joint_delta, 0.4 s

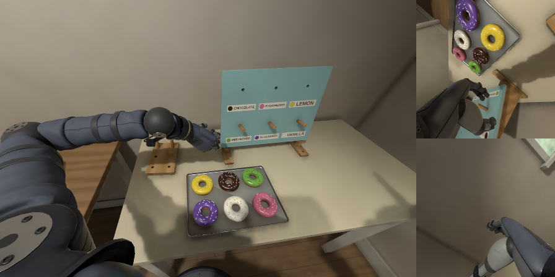R joints 49 67 -4 137 19 -102 138, 472 -428 472, 100 2 -1, 2 -100 -3, 96, tips 15 -12 123, 21 106 124, 4 106 125, -13 107 122, -28 104 102. L joints 74 70 -71 135 60 -54 -79, 510 199 182, 95 1 -30, 20 72 66, 45, tips 15 -16 124, 23 -77 126, 7 -77 126, -10 -40 66, -21 -39 60. Torso joints 595. Head 24 42. Camera 126 34 533, 68 30 -67, 41 -91 0

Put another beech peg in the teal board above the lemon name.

R501500499500500499500500 L467635516462716617426501t500500500i500500500m500500500l501500499 E499500
